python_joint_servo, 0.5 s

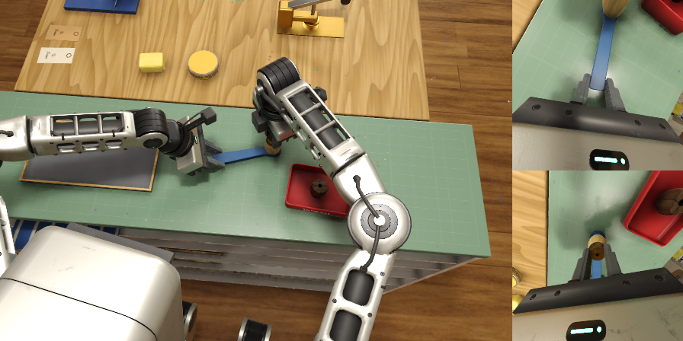R joints 104 11 -101 60 -74 90 -83, 546 -58 71, 0 0 -100, -75 -66 0, 24. L joints 107 38 -114 103 102 -43 -3, 488 57 17, 24 -47 -85, -89 -45 0, 27. Torso joints 353. Base. Camera 140 -127 843, 38 10 -92, 26 -97 0
right.servo_j([1.815, 0.189, -1.761, 1.047, -1.292, 1.567, -1.457])
right.gripper.move(0.024)
left.servo_j([1.860, 0.656, -1.983, 1.800, 1.772, -0.748, -0.048])
left.gripper.move(0.027)
torso.move(0.353)
base.move(0.000, 0.000, 0.000)

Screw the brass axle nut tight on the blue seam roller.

right.servo_j([1.843, 0.182, -1.817, 1.046, -1.243, 1.539, -0.358])
right.gripper.move(0.000)
left.servo_j([1.861, 0.657, -1.983, 1.801, 1.771, -0.747, -0.046])
left.gripper.move(0.000)
